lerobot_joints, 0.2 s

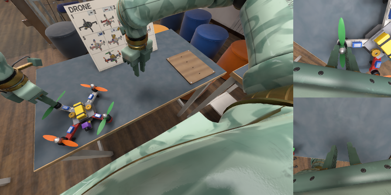R joints 119 40 -106 116 131 -96 81, 439 -155 121, 0 0 -100, 36 -93 0, 26. L joints 87 46 -74 105 126 -123 -138, 495 224 82, -1 0 -100, -84 -54 0, 17. Torso joints 277. Base. Head -29 60. Camera 150 -32 435, 44 -24 -87, -48 -88 0
{"right_j1.pos": 118.9, "right_j2.pos": 39.7, "right_j3.pos": -106.1, "right_j4.pos": 115.8, "right_j5.pos": 130.8, "right_j6.pos": -96.4, "right_j7.pos": 81.1, "right_grip.pos": 24, "left_j1.pos": 87.0, "left_j2.pos": 45.9, "left_j3.pos": -73.8, "left_j4.pos": 104.6, "left_j5.pos": 125.7, "left_j6.pos": -122.8, "left_j7.pos": -138.0, "left_grip.pos": 16, "t1.pos": 277.3, "forward.pos": 0.0, "left.pos": 0.0, "turn_left.pos": 0.0, "pan.pos": -28.5, "tilt.pos": 60.2}

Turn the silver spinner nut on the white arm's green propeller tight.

{"right_j1.pos": 118.9, "right_j2.pos": 39.7, "right_j3.pos": -106.1, "right_j4.pos": 115.8, "right_j5.pos": 130.8, "right_j6.pos": -96.4, "right_j7.pos": 81.1, "right_grip.pos": 24, "left_j1.pos": 86.3, "left_j2.pos": 45.6, "left_j3.pos": -72.7, "left_j4.pos": 104.4, "left_j5.pos": 125.9, "left_j6.pos": -123.9, "left_j7.pos": -143.5, "left_grip.pos": 10, "t1.pos": 277.3, "forward.pos": 0.0, "left.pos": 0.0, "turn_left.pos": 0.0, "pan.pos": -28.4, "tilt.pos": 60.1}
